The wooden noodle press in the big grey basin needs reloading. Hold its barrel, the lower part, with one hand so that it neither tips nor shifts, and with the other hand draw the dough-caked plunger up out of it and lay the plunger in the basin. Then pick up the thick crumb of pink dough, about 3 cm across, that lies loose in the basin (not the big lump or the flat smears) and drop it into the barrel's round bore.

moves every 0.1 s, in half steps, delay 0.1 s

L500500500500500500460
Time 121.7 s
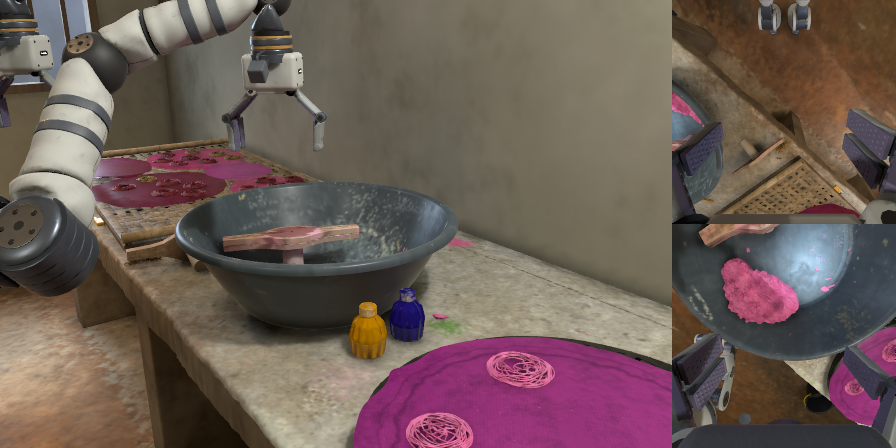C518 R477547487500600500598500479120e415512474 L374538503500600500402500521120e313507492

L506504502503512499460
L517510507505530498460
L528516510508548497500
L536520513510562496500
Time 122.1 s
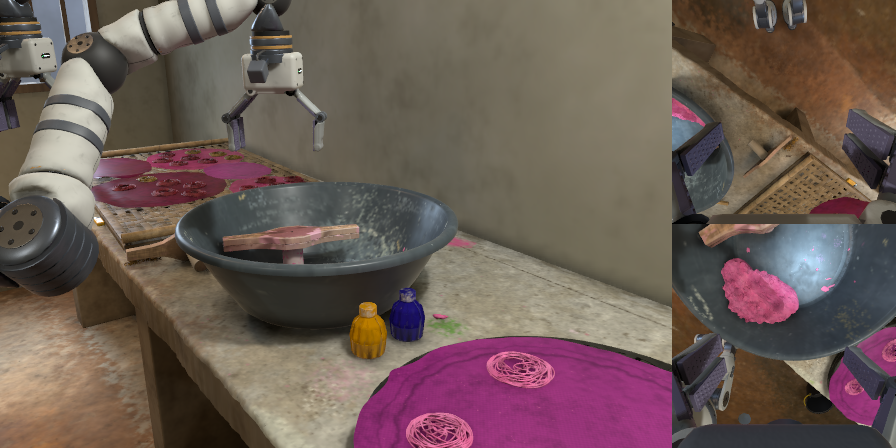C518 R477547487500600500598500479120e415512474 L377540504501600502406500535120e314508492

L540522514511572494460e516522520
L541522515512574492460e512526522
L541524515514572493462e512524518
L542524513515572495500e513526516
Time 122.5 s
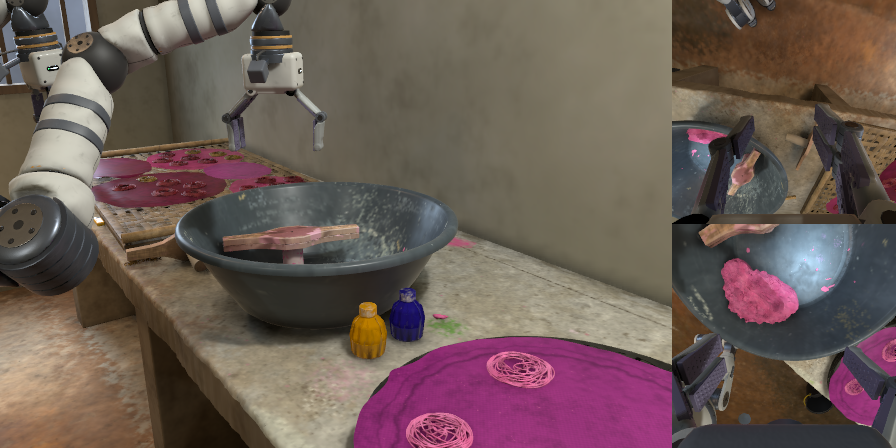C518 R477547487500600500598500479120e414512474 L385544507508599508437499578054e318512495

L540524514517574496500
L541524515517574496500
L541524515519572497500
L541522515520572498500e516522513
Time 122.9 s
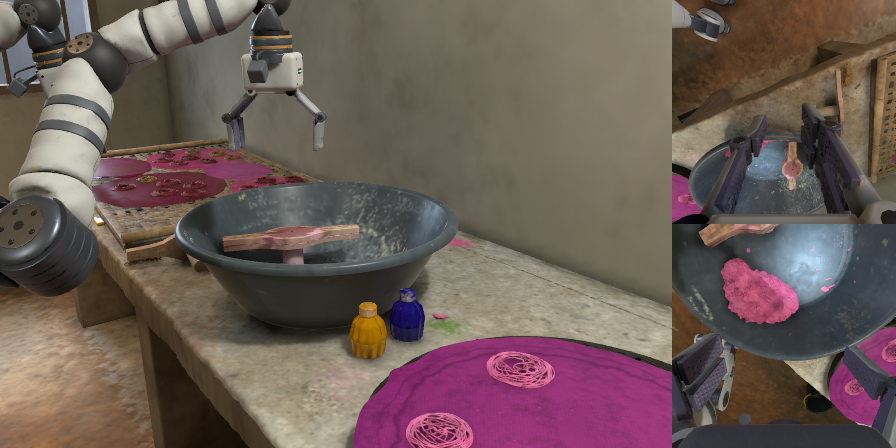C518 R477547487500600500598500479120e415512474 L395550510517597514493487599038e322518499

L541522515522572500500e517524511
L541522515523570501500e516522509
L540524514526570500500e513520510
L540522514528570501500e511522511
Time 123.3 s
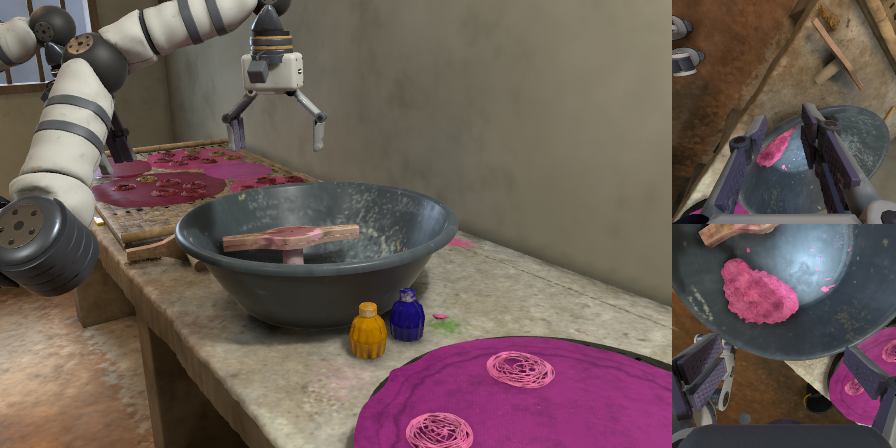C518 R477547487500600500598500479120e415512474 L403555513524595518539474588038e325522501

L540522514527568503500e511524509
L541524515529568503500
L541524515531568504500
L541522515533568505500
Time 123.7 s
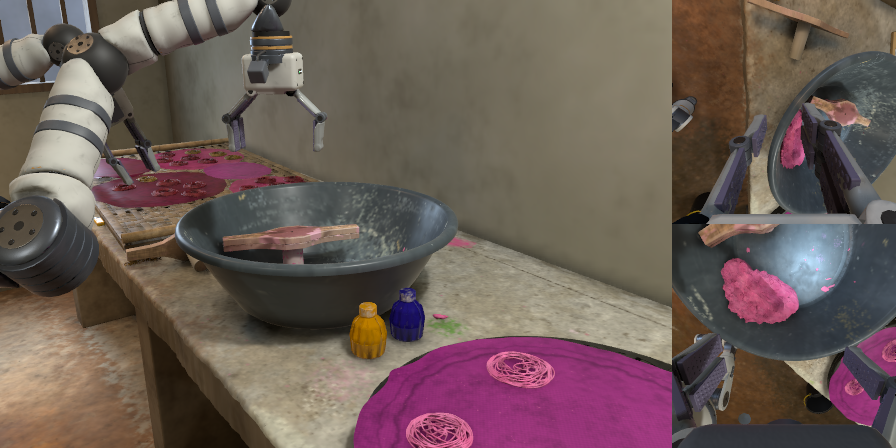C518 R477547487500600500598500479120e415512474 L412560517532592523577461551038e328527503

L541522515534568506500e515522506
L541522515536566506500e515524506
L540522514536564506500e516520504
L540524514537564509500e512520503
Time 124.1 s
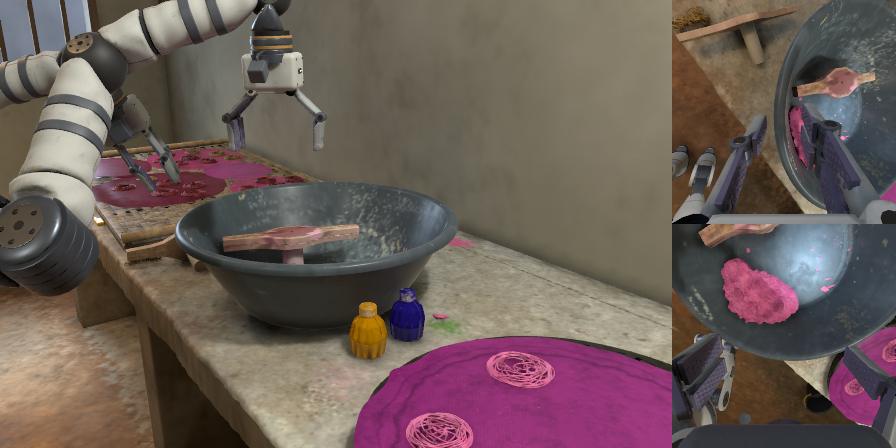C518 R477547487500600500598500479120e415512474 L420564520539588528592460497038e332531503

L540526514537564509500e512520503
L540528514537564509500e514522504
L540530514539562510500e512524503
L538534513538562512500e517522501
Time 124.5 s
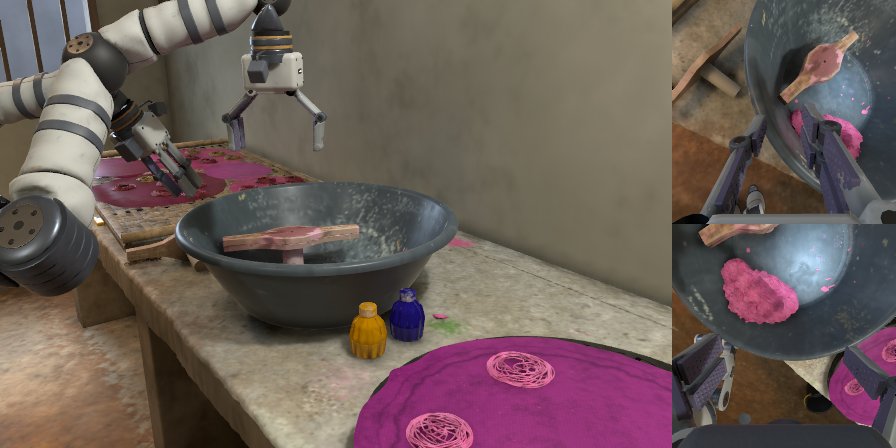C518 R477547487500600500598500479120e415512474 L429570523547583530580475445038e335535504

L536540513537562515500e518526499
L533544514538562518500e523526497
L530544510536556517500e521526496
L527540509533548514500e519524497
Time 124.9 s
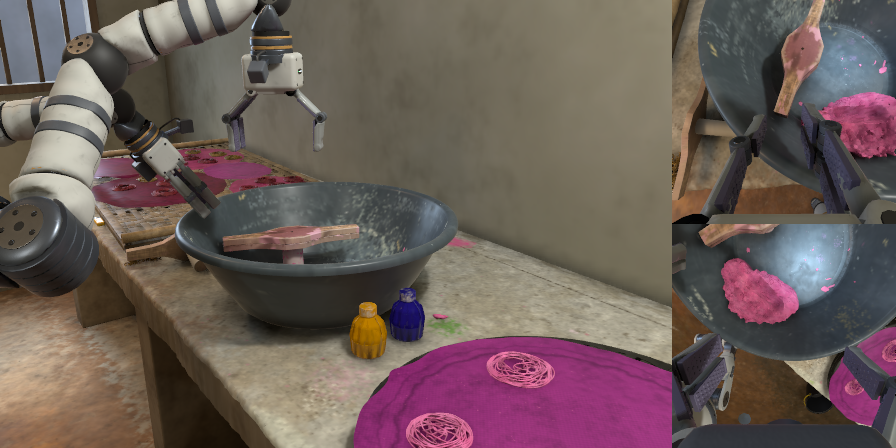C518 R477547487500600500598500479120e415512474 L437580526550581531543507410038e341542503

L521532507526538511500
L515524506518528510500
L509514504510516506500
hold
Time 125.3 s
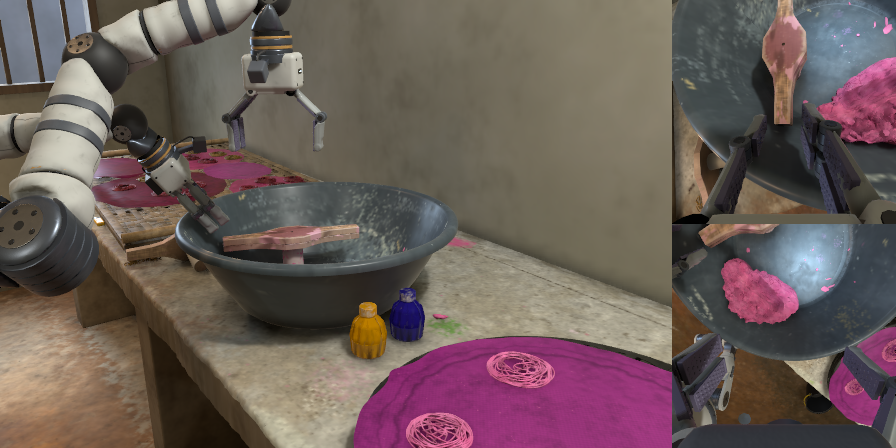C518 R477547487500600500598500479120e415512474 L441585527551580531523522405038e344545502

hold
hold
R502502501
R503510503496506500500
R507522509491512501500e509504504
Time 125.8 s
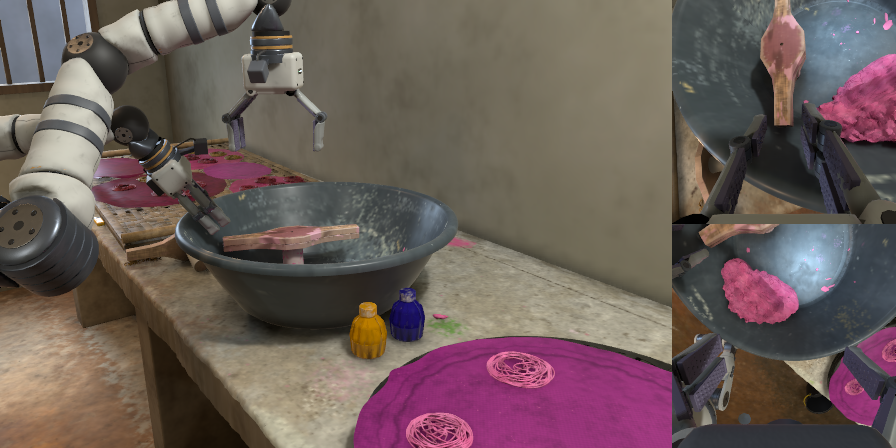C518 R477547487500600500598500479120e415512474 L441585527551580531522523405038e344545502

R510534517487518501500e516504502
R514546523482526501500e522508505
R517560533481532499500e527514509
R517568542481536494500e528516510
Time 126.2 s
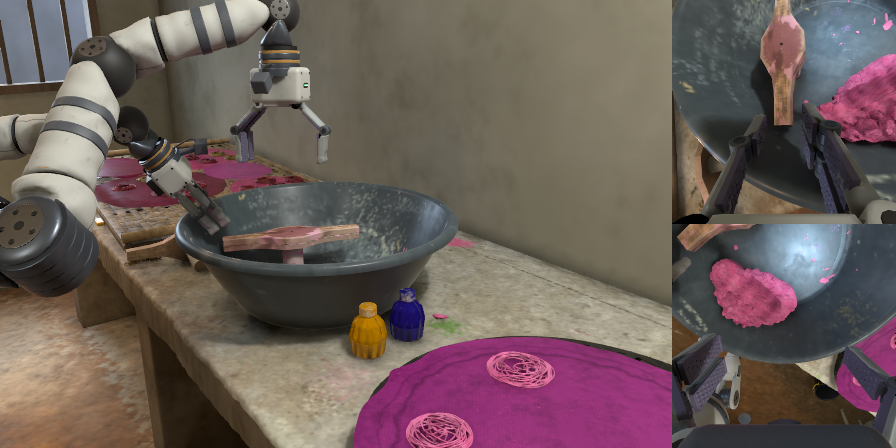C518 R480556491498599488593497463120e420515476 L441585527551580531522523405038e344545502

R513574551482536490500e531518509
R511576561488538486500e532520507
R505574571496540483500e531522509
R499570580504542480500e529520508
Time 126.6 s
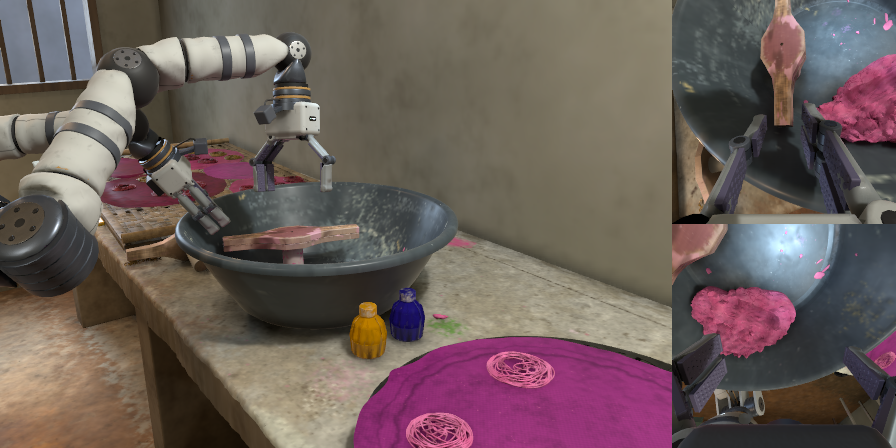C518 R482570501500597477581486443120e425518478 L441585527551580531522523405038e344545502

R493562586510542480500e528518505
R489554589518540484500e527518503
R487542590523540486500e525518502
R484530584528540490500e521514502
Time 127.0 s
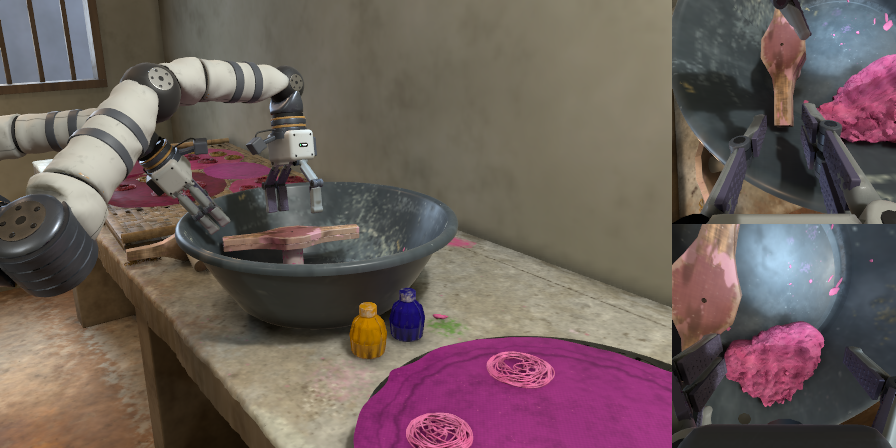C518 R481583519506598480557480420120e432524480 L441585527551580531522523405038e344545502

R484516576529538493500e518506499
R487508564526532495500e517504496
R489504552522524498500e514502497
R494502534515516500500e509502499
